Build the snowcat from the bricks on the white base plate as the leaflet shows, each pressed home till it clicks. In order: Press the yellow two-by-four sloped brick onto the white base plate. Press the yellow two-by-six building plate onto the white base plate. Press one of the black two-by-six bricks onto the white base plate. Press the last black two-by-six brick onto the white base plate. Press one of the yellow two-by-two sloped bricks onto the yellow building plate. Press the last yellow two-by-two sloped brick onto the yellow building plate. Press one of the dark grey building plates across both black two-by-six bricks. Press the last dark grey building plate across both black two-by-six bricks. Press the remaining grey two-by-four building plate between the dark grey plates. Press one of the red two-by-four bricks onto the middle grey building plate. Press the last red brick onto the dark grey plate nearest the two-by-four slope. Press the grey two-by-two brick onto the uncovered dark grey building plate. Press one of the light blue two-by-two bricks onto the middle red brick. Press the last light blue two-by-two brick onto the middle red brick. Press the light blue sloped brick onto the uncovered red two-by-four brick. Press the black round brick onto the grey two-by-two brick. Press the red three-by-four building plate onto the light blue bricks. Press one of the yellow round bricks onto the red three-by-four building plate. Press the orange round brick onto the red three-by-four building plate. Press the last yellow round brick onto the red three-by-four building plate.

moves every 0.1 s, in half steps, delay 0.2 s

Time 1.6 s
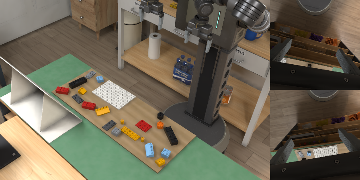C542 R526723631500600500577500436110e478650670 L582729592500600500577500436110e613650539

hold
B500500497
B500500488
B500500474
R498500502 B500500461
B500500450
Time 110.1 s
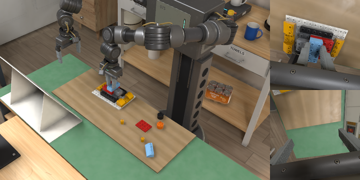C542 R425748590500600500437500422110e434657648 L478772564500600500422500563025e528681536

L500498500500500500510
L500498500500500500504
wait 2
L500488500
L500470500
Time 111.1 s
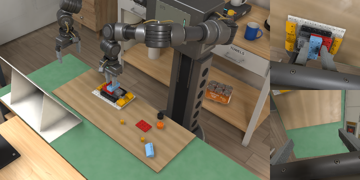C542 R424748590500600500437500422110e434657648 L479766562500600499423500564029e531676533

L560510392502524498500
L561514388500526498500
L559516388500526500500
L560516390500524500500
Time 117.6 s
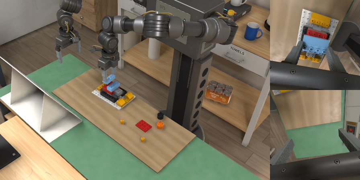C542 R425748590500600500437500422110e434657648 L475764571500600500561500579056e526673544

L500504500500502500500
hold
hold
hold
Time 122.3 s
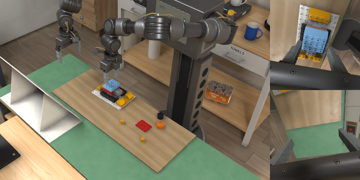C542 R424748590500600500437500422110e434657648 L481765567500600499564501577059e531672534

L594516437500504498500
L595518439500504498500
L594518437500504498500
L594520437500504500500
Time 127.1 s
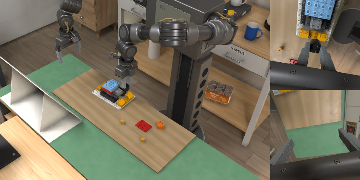C542 R424748590500600500437500422110e434657648 L493763558501600500565499576025e538669527

L480514512500496502500
L492514503
L500510500500498500500
hold
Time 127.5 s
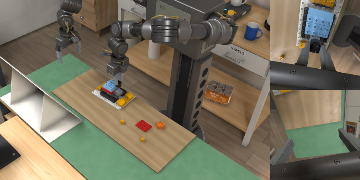C542 R425748590500600500437500422110e434657648 L486765562500600500563500577025e534671531

hold
hold
L500504500
L502510498
L502518498
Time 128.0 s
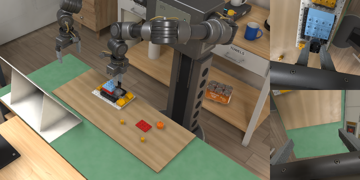C542 R425748590500600500437500422110e434657648 L486766562500600500563500578025e533672531

L500522500
L498520502
L498516502
L498512502
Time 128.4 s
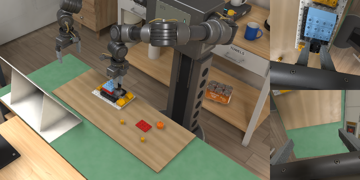C542 R425748590500600500437500422110e434657648 L486770562500600500563500578025e533674531

L500512500
L500516500
L500518500
L500518500
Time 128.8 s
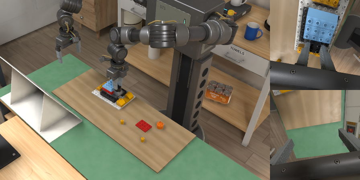C542 R425747590500600500437500422110e434657648 L486772562500600500563500578025e532676531

L500514500500500500500
L500506500
L500500500
L500498500
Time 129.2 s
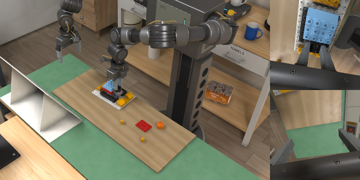C542 R425747590500600500437500422110e434657648 L486772562500600500563500578025e532676531

hold
hold
hold
L500498500500500500510
L500498500500500500504
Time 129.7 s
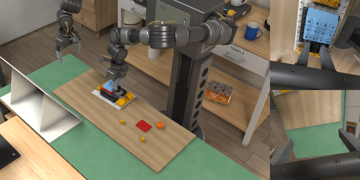C542 R425748590500600500437500422110e434657648 L486772562500600500563500578025e532676531

hold
hold
L502496500
L502480500
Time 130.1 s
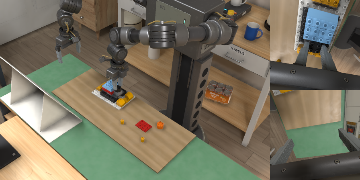C542 R425748590500600500437500422110e434657648 L486772562500600500563500578029e532676531

L503464495
L519464472
L539478442500500500516
L556500415500502500500e557488433
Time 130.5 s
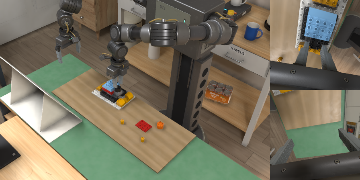C542 R424748590500600500437500422110e434657648 L487767560500600500563500578029e534672529

L564518401500504500500e566498425
L567528399e570506427
L569530398500504500500
L568530401
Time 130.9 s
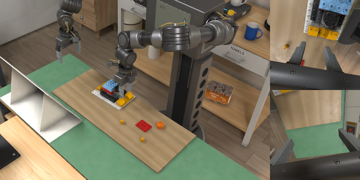C542 R425748589500600500437500422110e434657648 L499769542500600500564500577045e547671515

L566530405500504500500
L558532415
L548530428500504498500
L535528447
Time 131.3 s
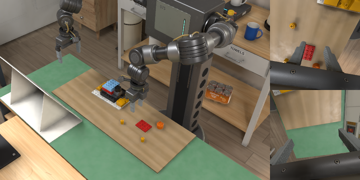C542 R425748590500600500437500422110e434657648 L512775523499600500566500575045e562675503

L524524463500504500500
L515520479
L508514488
L503508495
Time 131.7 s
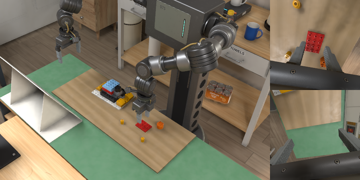C542 R425748590500600500437500422110e434657648 L518780515500600500568500574045e568678498

hold
hold
hold
hold
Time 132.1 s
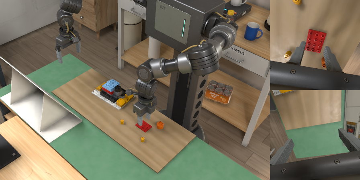C542 R425748590500600500437500422110e434657648 L518781514500600500568500574045e568679498

L500520500
L498538500
L500540502
L500526500
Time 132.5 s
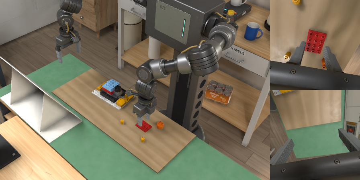C542 R425748590500600500437500422110e434657648 L518785514500600500568500574045e567682498

L500512500
hold
hold
L500500500500500500460
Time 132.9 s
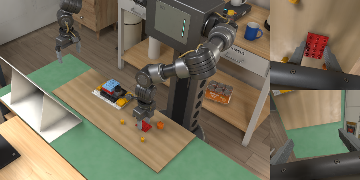C542 R425748590500600500437500422110e434657648 L518788514500600500568500574045e567684498

L500500500500500500460
L500500500500500500460
hold
L500502500500500500490
L500502500500500500490
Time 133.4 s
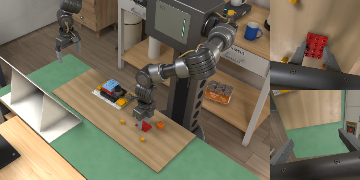C542 R425748590500600500437500422110e434657648 L518788514500600500568500574041e566684498

L500502500500500500490
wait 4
L502480500e501478504
L498458502500498500500e505464505
L487436517500486500500
L476434537500470500500
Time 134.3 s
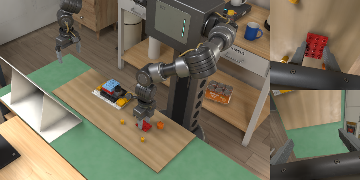C542 R425748589500600500437500422110e434657648 L518784514500600500567500574041e567681498

L454440563500452500500
L438454586500440500500
L428466598500434498500
L426472600500432498500
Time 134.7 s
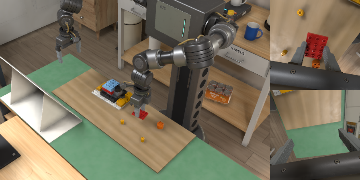C542 R425747590500600500437500422110e434657648 L510773525499600500542500591041e560675504

L426474600500432500500e420496567
L427474602500430502500e423494572
L428474600500432502500e426500576
L430478598500432500500e431496583
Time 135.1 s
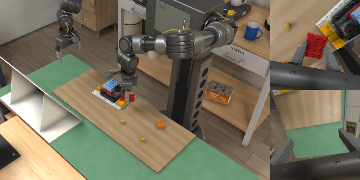C542 R425748590500600500437500422110e434657648 L495767546500600500496500600041e544674517

L436486588500432500500e438496584
L446496575500432500500e450504572
L463508553500436502500e464520547
L476520535500440502500e475528529
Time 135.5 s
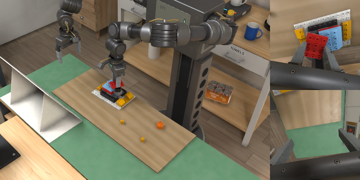C542 R424748590500600500437500422110e434657648 L482764564501600500450500587041e531674533

L487522517500454502500
L495518505500466500500e492512510
L498510500500482500500
hold
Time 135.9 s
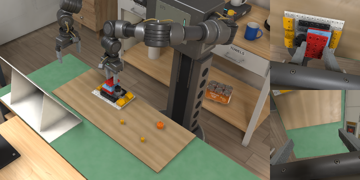C542 R425748590500600500437500422110e434657648 L478768568500600500424500565041e527679538

hold
hold
hold
L500502498
L500504498
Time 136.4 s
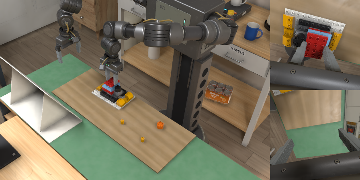C542 R425748590500600500437500422110e434657648 L478768568500600500422500563041e527679538

L500506500
L502506500
L502508500
L500508500
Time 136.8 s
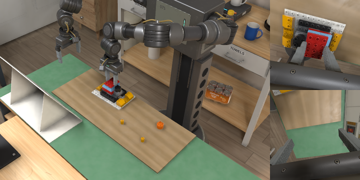C542 R425748590500600500437500422110e434657648 L478769568500600500422500563041e527679538

L500510500
hold
L500510500
hold
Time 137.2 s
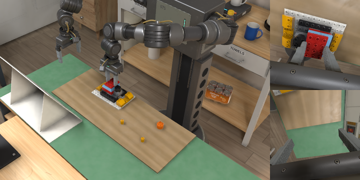C542 R425747590500600500437500422110e434657648 L478770568500600500422500563041e527680538

hold
L500518500
L500524500
L500532500
L500538500
hold
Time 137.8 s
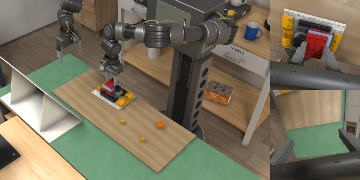C542 R425747590500600500437499422110e434657648 L478770568499600500422500563041e527680538

L500530500
L500516500
L500500500
L500498500
hold
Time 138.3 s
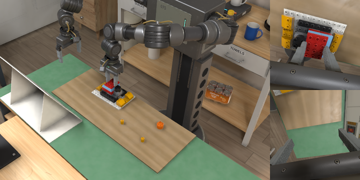C542 R425748590500600500437500422110e434658648 L478771568499600500422500563041e527680537

hold
hold
hold
L500498500500498500510
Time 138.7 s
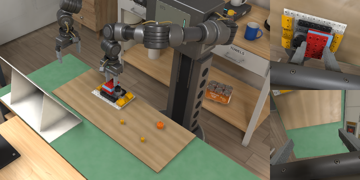C542 R425747590500600500437500422110e434657648 L478771568500600500422500563041e527680537

L500498500500498500504
L500498500500500500500
hold
L502496500
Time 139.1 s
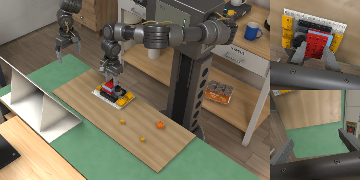C542 R425748590500600500437500422110e434657648 L478771568500600500422500562045e527680537

L502482500
L501464496
L508460474
L517470446500500500468
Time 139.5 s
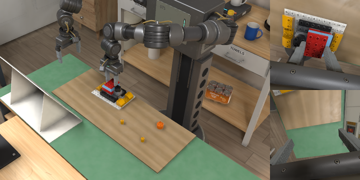C542 R425748590500600500437500422110e434657648 L478768568500600500422500563045e528678537

L526494416
L531514397
L533528389
L531530391e544510441
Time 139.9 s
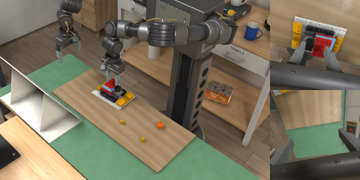C542 R425748590500600500437500422110e434657648 L482764556500600500422500563031e535676527

L532532393
L531532397
L526534408
L523534423
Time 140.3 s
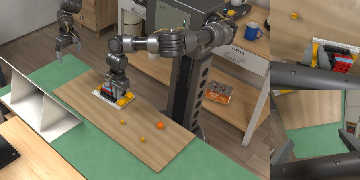C542 R425748590500600500437500422110e434657648 L488770534500600500422500563013e544679516

L517532444
L510526464
L505522481
L503516491
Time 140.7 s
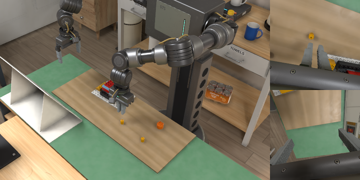C542 R425748589500600500437500422110e434657648 L492777520500600500422500563013e548683510

L502508498
hold
hold
hold
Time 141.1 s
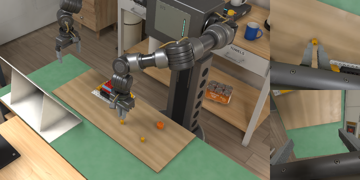C542 R425748590500600500437500422110e434657648 L493780518500600500422500563013e548684510

L500514500
L500528498
L500532498
L500522498
L500512500
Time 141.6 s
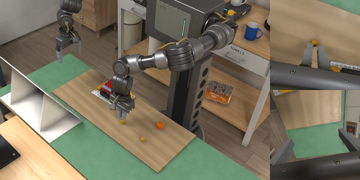C542 R425748590500600500437500422110e434657648 L493783518500600500422500563013e548687510

hold
hold
L500500502500500500487
hold
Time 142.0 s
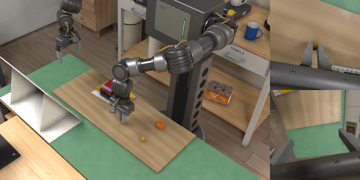C542 R425748590500600500437500422110e434657648 L493785518500600500422500563013e547689510

L500500500
hold
hold
hold
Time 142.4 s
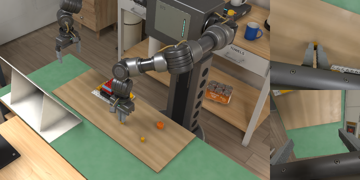C542 R425748590500600500437500422110e434657648 L493785518500600500422500563008e547688510

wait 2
L500480500
L500458502
L493438517500502500500
L485432539500504500500
L470436570500508500500e470452540
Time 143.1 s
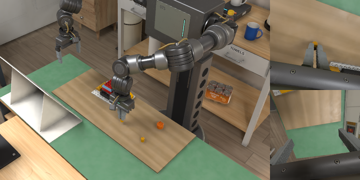C542 R425748590500600500437500422110e434657648 L492778519500600500422500563008e548684510

L460446592500508500500
L453456604500508498500
L452462608500508498500
L452466608500508500500
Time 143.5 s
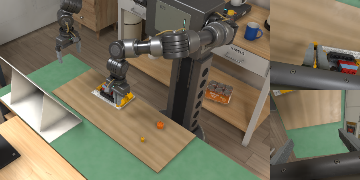C542 R425748590500600500437500422110e434657648 L485767536500600500426500567008e541676520

L456468605500508500500
L458476597500510502500
L466488581500510500500
L474504559502508500500
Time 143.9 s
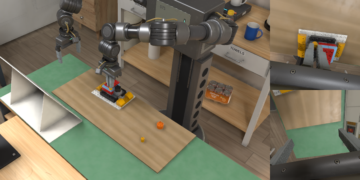C542 R425748590500600500437500422110e434657648 L476760557500600499430500571008e530673535

L481514542502506500500
L490518522500506502500
L497518509
hold
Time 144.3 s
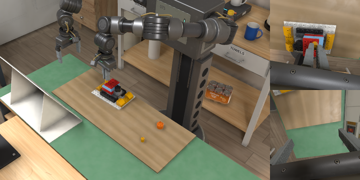C542 R425748590500600500437500422110e434657648 L471762566500600500434500575008e526675543

hold
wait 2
L500504498
L498508498
L500510500
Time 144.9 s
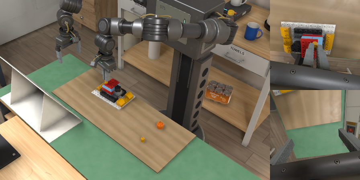C542 R425748590500600500437500422110e434657648 L471764566500600500434500575008e525676543

L500510502
L500514502
L500516500
hold
